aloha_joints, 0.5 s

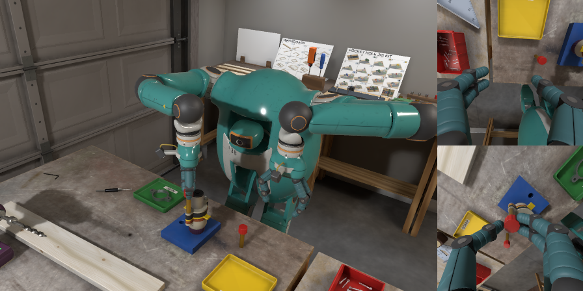R joints 107 28 -69 73 97 -97 -152, 495 30 188, 0 1 -100, -76 -65 0, 20, tips 0 -18 144, 12 19 146, -12 19 146. L joints 105 82 -78 114 -72 90 -36, 412 261 202, 0 0 -100, -1 -100 0, 68, tips 0 44 145, 12 -42 146, -12 -42 146. Torso joints 473. Base. Camera 1101 511 721, -75 -48 -45, -56 83 4
[1.828, 1.431, -1.355, 1.985, -1.249, 1.576, -0.625, 0.54, 0.000, 0.044, 0.145, 0.012, -0.042, 0.146, -0.012, -0.042, 0.146, 1.870, 0.482, -1.202, 1.265, 1.686, -1.699, -2.658, 0.16, 0.000, -0.018, 0.144, 0.012, 0.019, 0.146, -0.012, 0.019, 0.146, 0.473, 0.000, 0.000, 0.000]

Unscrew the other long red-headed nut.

[1.833, 1.434, -1.352, 1.987, -1.247, 1.579, -0.623, 0.55, 0.000, 0.043, 0.145, 0.012, -0.042, 0.146, -0.012, -0.042, 0.146, 1.895, 0.500, -1.243, 1.276, 1.719, -1.670, -1.517, 0.17, 0.000, -0.019, 0.144, 0.012, 0.019, 0.146, -0.012, 0.019, 0.146, 0.472, 0.000, 0.000, 0.000]
